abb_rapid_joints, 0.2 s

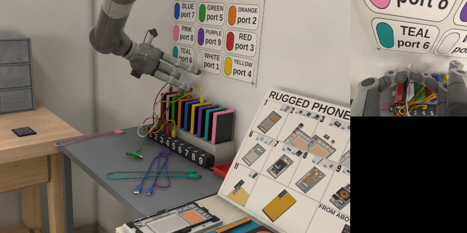R joints 42 78 61 99 50 -75 37, 833 -73 218, 80 -33 -50, -34 -94 8, 4, tips 0 -15 159, 30 107 171, 0 12 160, -30 95 176. Torso joints 917. Base. Camera -263 -810 473, 80 53 -29, 56 -83 4
MoveAbsJ [41.7,77.8,61.2,99.3,50.5,-74.8,36.8], vmax, fine, tool0;
g_MoveTo 4.1;
Set_thumb [0.0,-15.3,158.6];
Set_index [30.3,107.5,170.7];
Set_middle [0.0,12.1,160.5];
Set_ring [-30.3,95.2,175.7];
Set_torso [917.4];
Set_base [0.0,0.0,0.0];

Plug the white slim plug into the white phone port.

MoveAbsJ [43.0,76.6,60.7,100.3,51.5,-73.1,34.7], vmax, fine, tool0;
g_MoveTo 0.0;
Set_thumb [0.0,-3.2,151.1];
Set_index [30.3,108.8,170.0];
Set_middle [0.0,-6.4,148.6];
Set_ring [-30.3,95.8,175.9];
